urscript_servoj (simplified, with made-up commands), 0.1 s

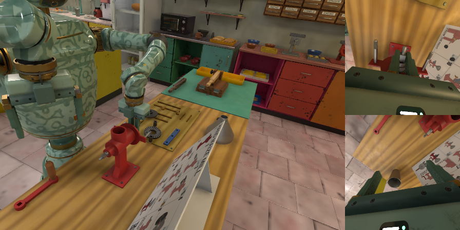R joints 136 58 -114 112 -104 114 -137, 410 -287 340, 0 0 -100, 50 87 0, 110. L joints 101 14 -105 98 121 -91 20, 428 16 155, 0 0 -100, 100 0 0, 14. Torso joints 373. Base. Camera 799 -523 622, -32 80 -51, 90 43 10
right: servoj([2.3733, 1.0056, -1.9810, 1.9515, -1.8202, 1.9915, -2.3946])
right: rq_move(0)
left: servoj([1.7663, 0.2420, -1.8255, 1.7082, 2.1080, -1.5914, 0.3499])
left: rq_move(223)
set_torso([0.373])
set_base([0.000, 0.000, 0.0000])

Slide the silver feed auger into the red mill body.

right: servoj([2.3746, 1.0072, -1.9808, 1.9534, -1.8203, 1.9922, -2.3942])
left: servoj([1.7636, 0.2240, -1.8227, 1.6994, 2.1117, -1.5911, 0.3497])
left: rq_move(255)
